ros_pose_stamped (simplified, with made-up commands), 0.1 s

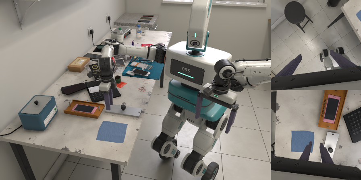R 484 -258 113, -1 0 -100, -86 -51 1, 35. L 351 267 210, 0 0 -100, 0 -100 0, 128. Base. Camera 1107 525 854, -61 -57 -54, -68 73 -1
right_pose: {position: {x: 0.4840, y: -0.2580, z: 0.1128}, orientation: {x: 0.870, y: -0.494, z: -0.005, w: 0.005}}
right_gripper: {position: 0.0348}
left_pose: {position: {x: 0.3505, y: 0.2669, z: 0.2102}, orientation: {x: -1.000, y: -0.001, z: -0.001, w: 0.000}}
left_gripper: {position: 0.1280}
base: {forward: 0.0000, left: 0.0000, turn_left: 0.000}

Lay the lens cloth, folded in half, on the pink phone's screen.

right_pose: {position: {x: 0.5109, y: -0.2217, z: 0.0989}, orientation: {x: 0.878, y: -0.479, z: -0.001, w: -0.001}}
right_gripper: {position: 0.0316}
left_pose: {position: {x: 0.3506, y: 0.2670, z: 0.2101}, orientation: {x: -1.000, y: -0.001, z: 0.000, w: 0.000}}
base: {forward: 0.0002, left: 0.0000, turn_left: 0.000}
